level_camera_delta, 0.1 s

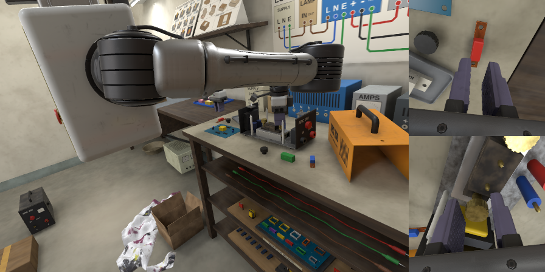R 252 307 815, 0 100 0, 33 0 94, 32. L 34 324 1184, 0 100 0, -59 0 80, 17. Base. Camera 395, -6 37 93, 99 16 0

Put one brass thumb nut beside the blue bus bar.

R500501500500556500500 L500500500 B500500500
